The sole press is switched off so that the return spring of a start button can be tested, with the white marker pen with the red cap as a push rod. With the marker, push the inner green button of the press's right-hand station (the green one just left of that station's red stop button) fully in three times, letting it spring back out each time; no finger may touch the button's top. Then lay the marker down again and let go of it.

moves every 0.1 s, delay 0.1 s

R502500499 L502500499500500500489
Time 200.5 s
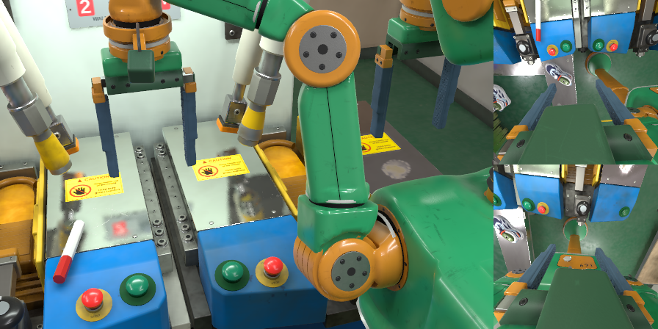C533 R554594411500600500596500528080e600554405 L472594390500600500596500528080e519553380

L498503502501500500500
L492508506502501500489
L486517510505503501500
L483528514509506502489
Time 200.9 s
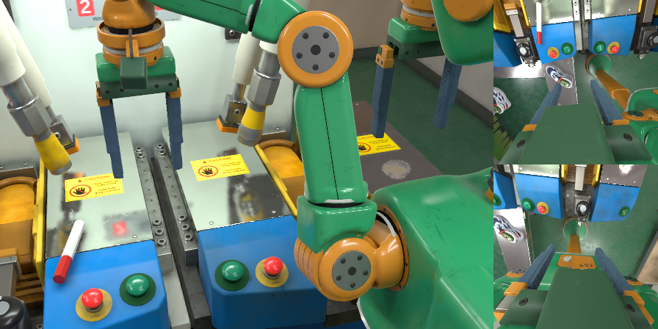C533 R554594411500600500596500528080e600554405 L468599392500600504597499526059e517554381

L481535517511507502500e491506510
L478536518512507502490e485509512
L474534519511507503500e479508506
L472532520510506504500
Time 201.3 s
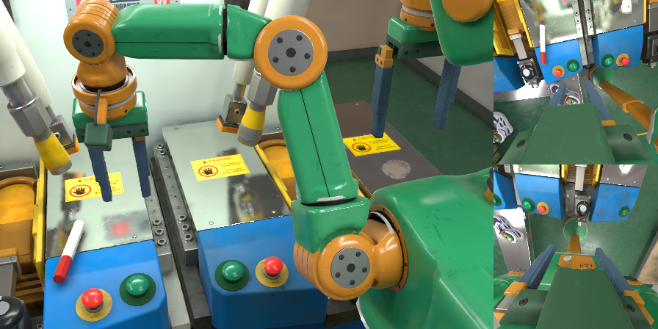C533 R554594411500600500596500528080e600554405 L459613399499598519599498516038e512556384

L470530521509505504500
L469528522509505504500
L468528522509504504500
L468527521508504504500
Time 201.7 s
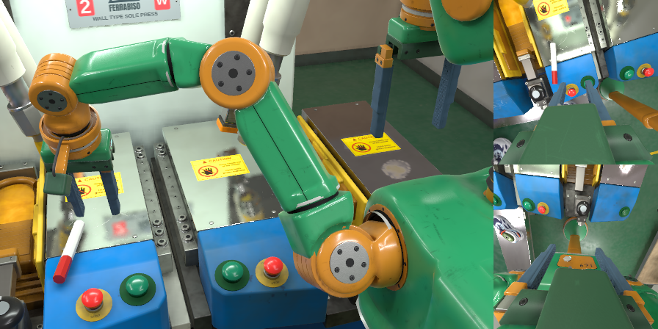C533 R554593411500600500596500528080e601554405 L445626409498595531600500507038e499562385

L469527520507503503500
L471527518506502503500
L477524514505501503500
L486520509
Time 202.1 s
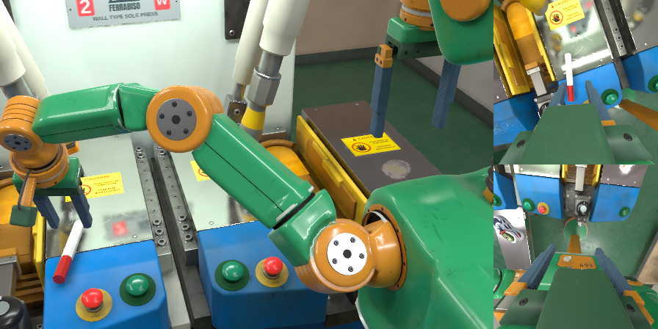C533 R553593411500600500596500528080e601554405 L432639417498592539600502503038e485575385

L494513504502500502500
hold
hold
hold
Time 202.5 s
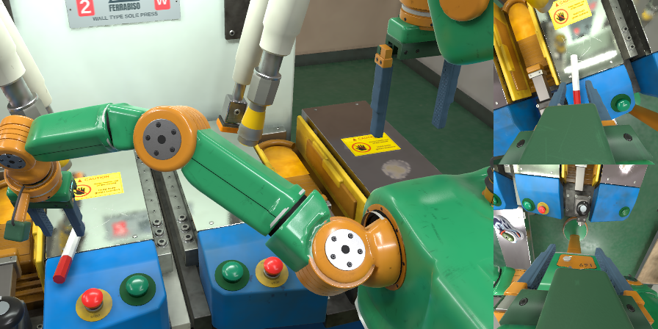C533 R554593411500600500596500528080e601554405 L429644419496591541600503502038e481581385

L501500499
hold
L501502499500500500488
L502510499500501500500
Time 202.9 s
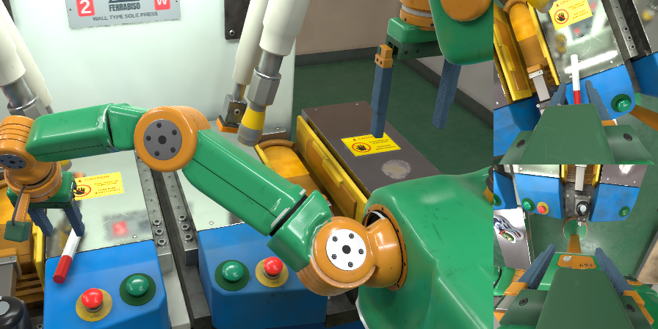C533 R554593411500600500596500528080e601554405 L428644419496591541600503502038e481581385

L502517499
L502519500
L501517499
L502513499
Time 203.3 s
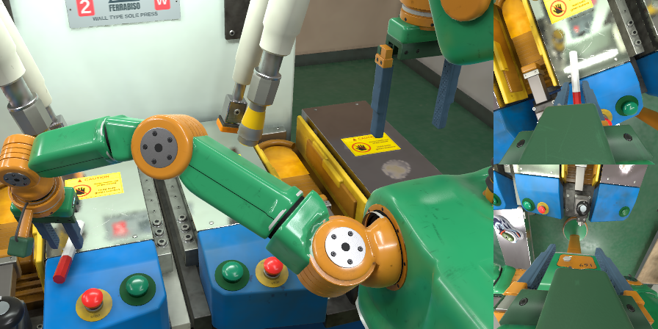C533 R554593411500600500596500528080e601554405 L428651419497591541600503501026e480584386

L502509499
L502507499
L502505499
Le500505503
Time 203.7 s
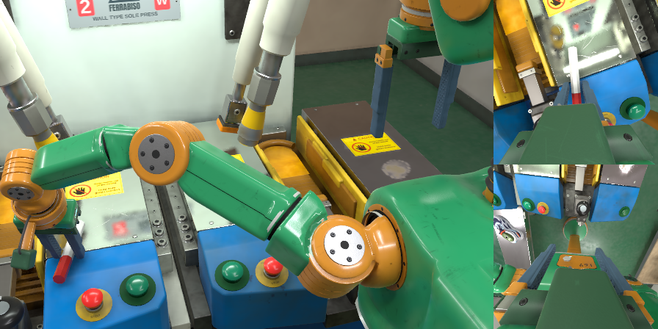C533 R554593411500600500596500528080e601554405 L428656419496591541600503502026e479587386

hold
hold
L501500499500501500496
hold
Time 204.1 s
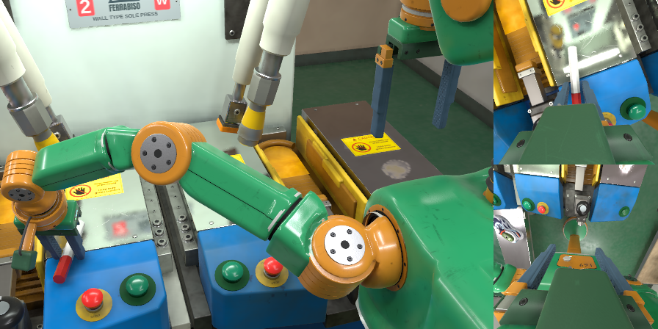C533 R554593411500600500596500528080e601554405 L428656419497591541600503501026e480587387

hold
hold
L502500499500500501478
hold
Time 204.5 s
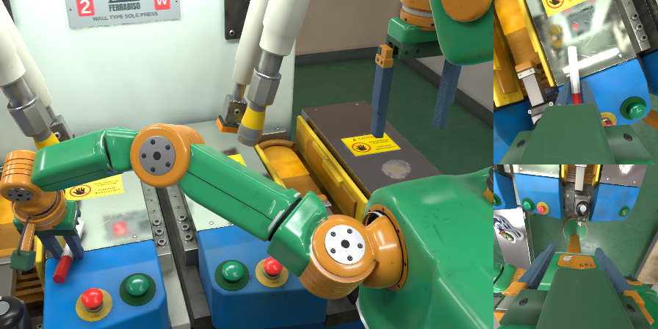C533 R554593411500600500596500528080e601554405 L428656419497591541600503501017e479588386

hold
hold
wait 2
L504491499500499500500
L508481498498499499500
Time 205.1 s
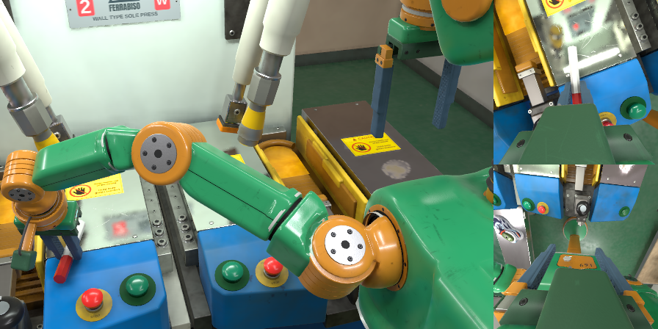C533 R554594411500600500596500528080e600554405 L428656419496591541600504501017e479587387

R502500499 L523477494492498495500
L538477489485496492500
L548480486480494490500
L553484484477493488500
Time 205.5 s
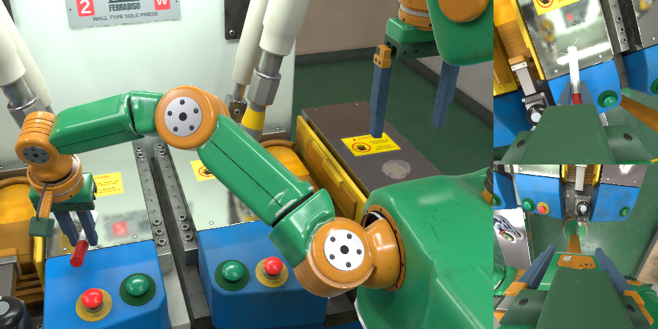C533 R553593411500600500596500528080e601554405 L439646416501596526600497507017e487579391

L554487484476492488500
L553488483476492489500
L553488483476493490500
L554487483475493491500
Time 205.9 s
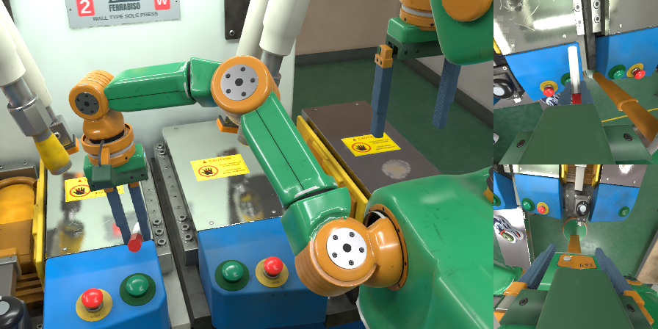C533 R554594411500600500596500528080e600554405 L462640410514599493597487522017e501575401

L555486484475492492500e527506514
L554486485474492493500e525508512
L552487486474493494500e522511511
L547490488476494494500e518510508
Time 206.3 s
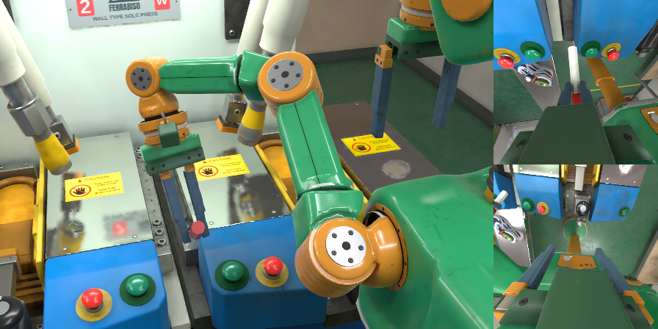C533 R554593411500600500596500528080e600554405 L487633404527586456592491539017e518578409

L536497493483496496500e512506505
L524504497490497498500
L512504499
L504502499499499499500
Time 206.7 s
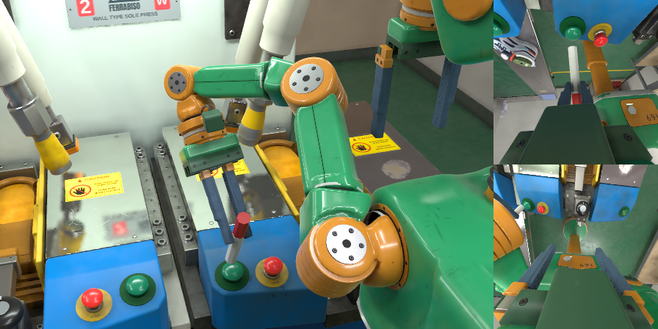C533 R554594411500600500596500528080e600554405 L498633403532576443590495544017e523580410

hold
hold
hold
L502499499
L503499499
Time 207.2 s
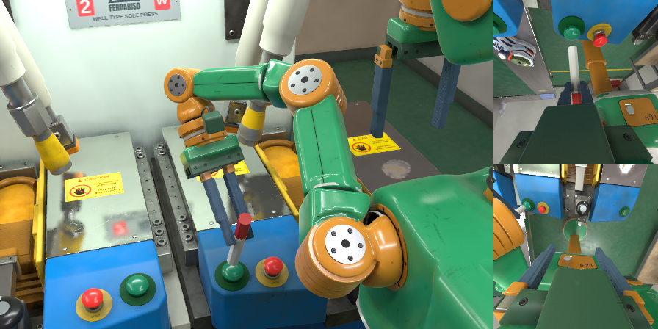C533 R553593411500600500596500528080e600554405 L498634403533576443589495545017e523580410

L504499498
hold
hold
hold
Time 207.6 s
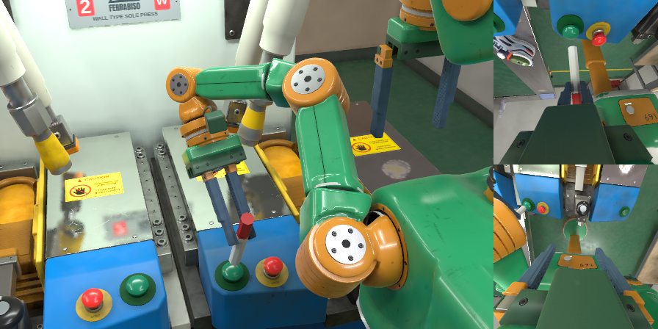C533 R554593411500600500596500528080e600554405 L499633402532576443589495544017e523580410

L499505502
L498511504
L499512504
L500510503
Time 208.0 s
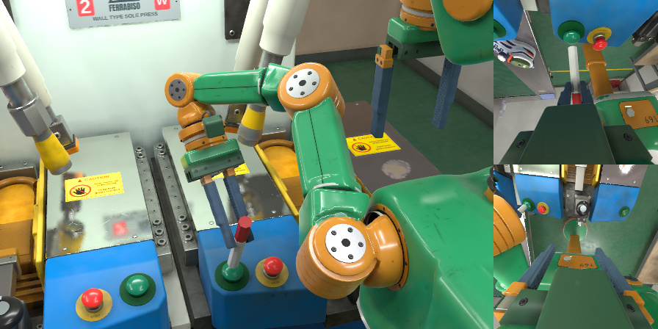C533 R553594411500600500596500528080e600554405 L498637404533575443589495544017e522583411

L500507501
L501505500
L501505501
L501505501
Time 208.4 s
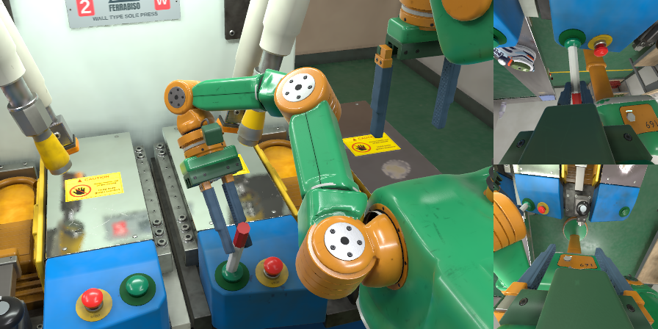C533 R554593411500600500596500528080e600554405 L497640405532576443589495544017e521584412

L501504500
hold
L501502500
hold
L501501500
L501499499
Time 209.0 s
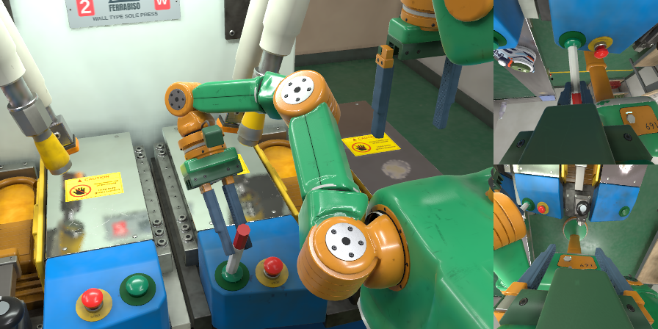C533 R554593411500600500596500528080e600554405 L497640405532576443589495544017e521585412

L501496498
L502493497
L502493497
L502495498
